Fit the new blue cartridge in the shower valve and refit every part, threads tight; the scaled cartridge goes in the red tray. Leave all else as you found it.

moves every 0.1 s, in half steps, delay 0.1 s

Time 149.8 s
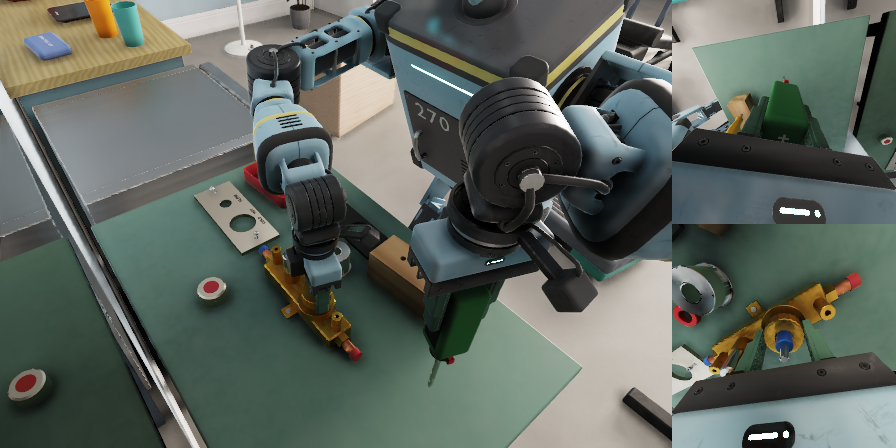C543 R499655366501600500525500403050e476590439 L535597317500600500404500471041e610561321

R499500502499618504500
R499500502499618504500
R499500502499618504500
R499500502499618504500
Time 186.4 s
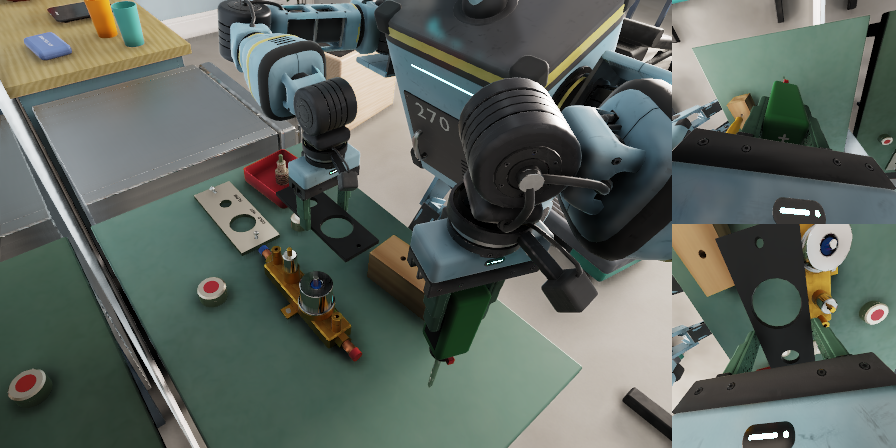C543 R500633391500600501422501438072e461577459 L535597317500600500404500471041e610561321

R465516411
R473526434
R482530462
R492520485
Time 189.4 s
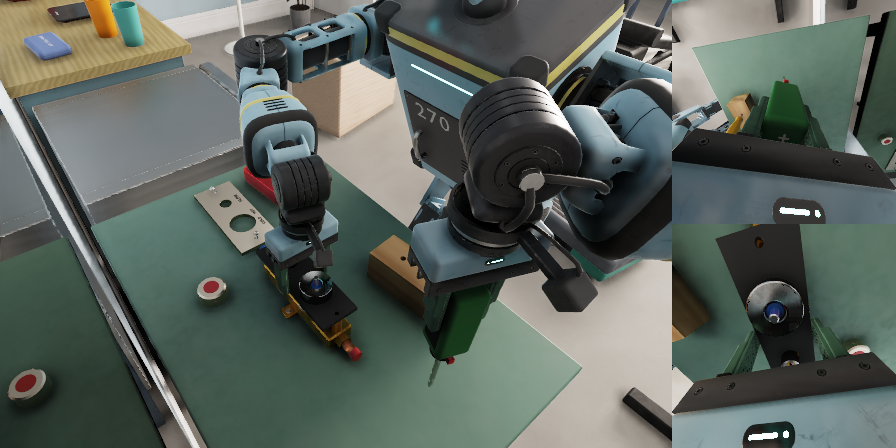C543 R493652373500600500422500438072e470589446 L535597317500600500404500471041e610561321

hold
hold
R502496501
R502478501
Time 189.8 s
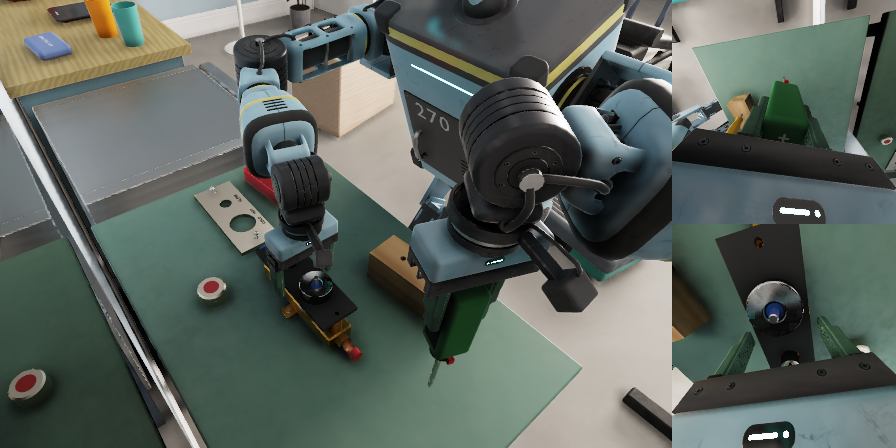C543 R493651373500600500422500438088e470588446 L535597317500600500404500471041e610561321

R499458502
R496444505
R489444516500500500505
R473460538
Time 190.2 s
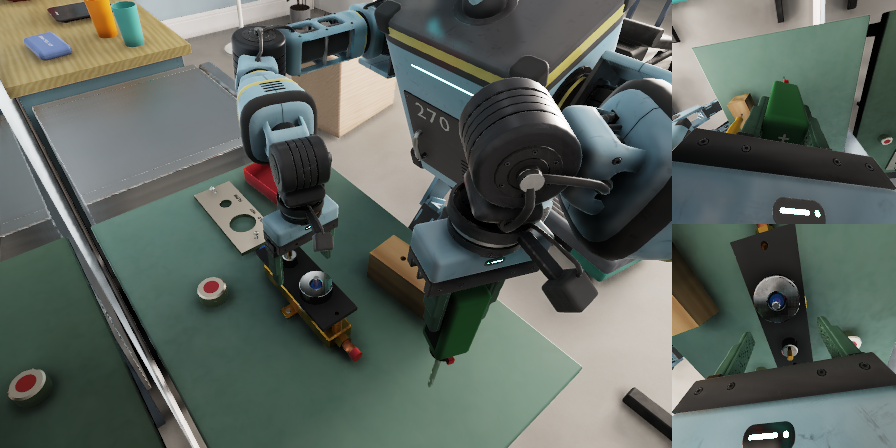C543 R492642373500600500422500438089e469584447 L535597317500600500404500471041e610561321

R456480560501500498505
R444500576
R440514583500500500504
R439524585
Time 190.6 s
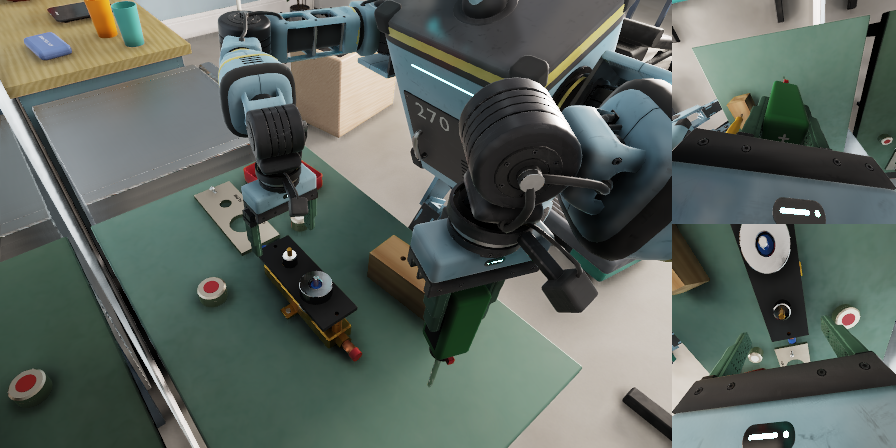C543 R482639387500600500422500438102e461582459 L535597317500600500404500471041e610561321

R439528585502500501504
R439532585
R440536583
R440538581e485512585
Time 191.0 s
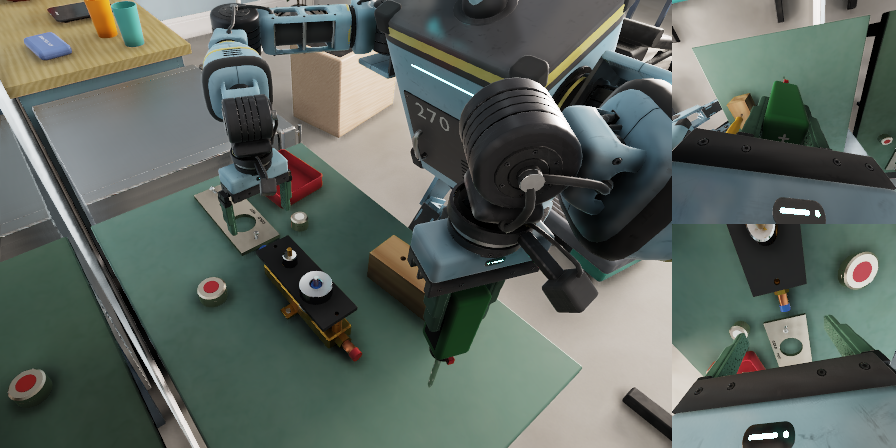C543 R468645405500600500422500438106e453585478 L535597317500600500404500471041e610561321

R442538581e490510582
R443538579e494512579
R446538574
R457528559
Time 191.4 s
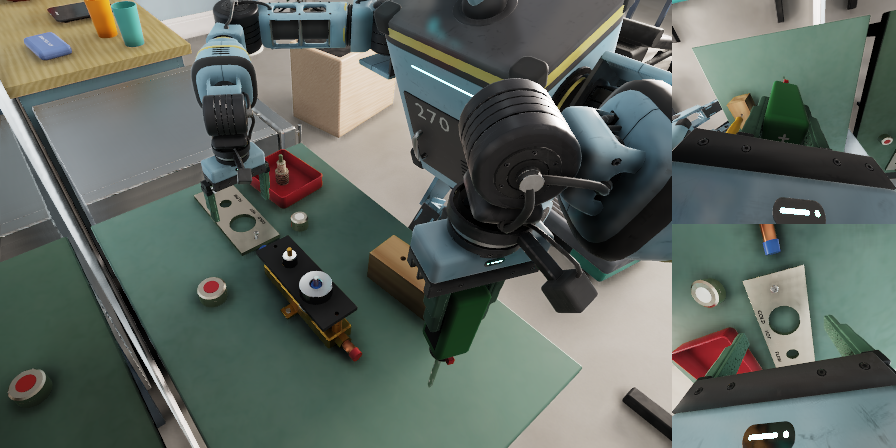C543 R454655425500600500422500438106e451589501 L535597317500600500404500471041e610561321

R472522542
R486510519
hold
hold
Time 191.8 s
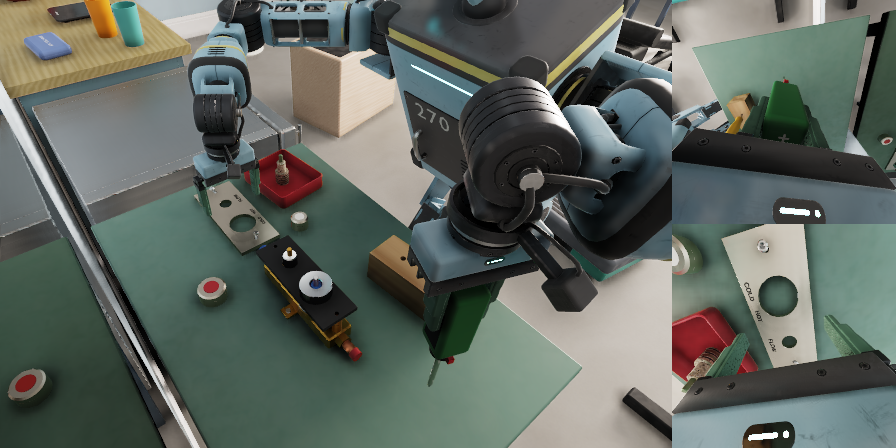C543 R450658430500600500422500438106e451590506 L535597317500600500404500471041e610561321

hold
R500500500
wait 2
R500520500
R500540500
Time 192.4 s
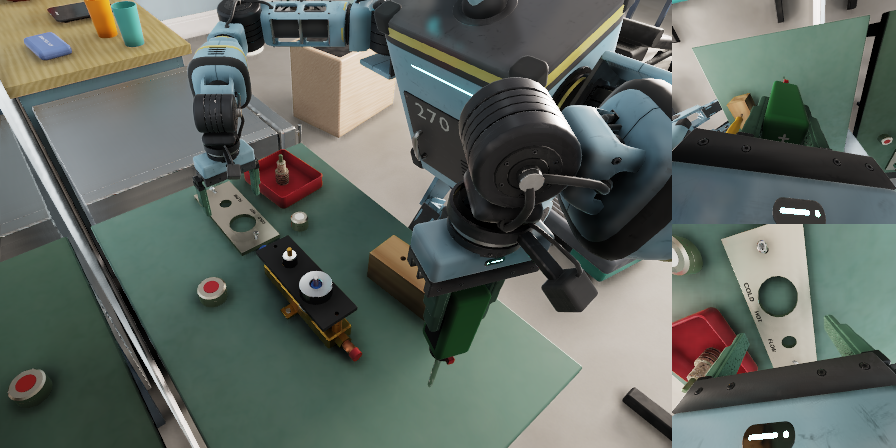C543 R450658430500600500422500438106e451591506 L535597317500600500404500471041e610561321

R499548502
R499542502
R501526502
hold
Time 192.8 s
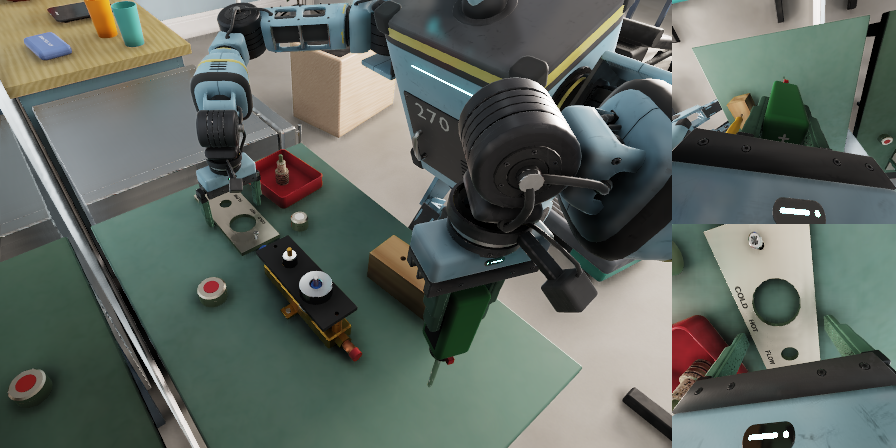C543 R450668430500600500422500438106e451595505 L535597317500600500404500471041e610561321

hold
R500500500500500500475
hold
hold
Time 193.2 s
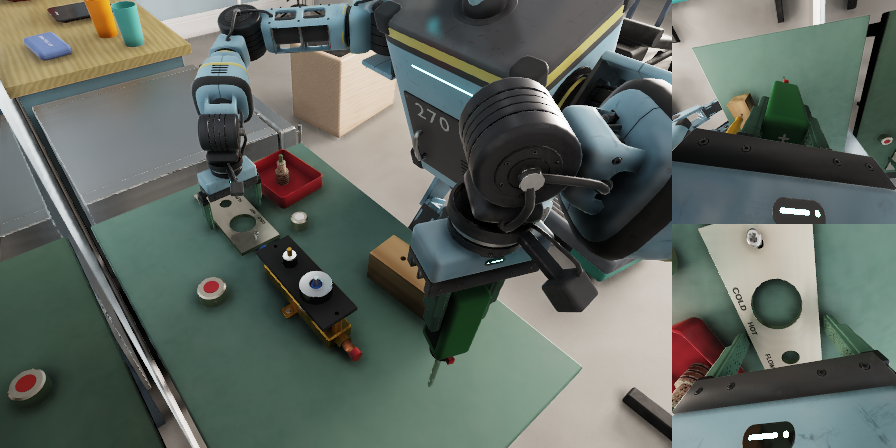C543 R450668430500600500422500438097e451595505 L535597317500600500404500471041e610561321

hold
hold
hold
R500476500
R501448498
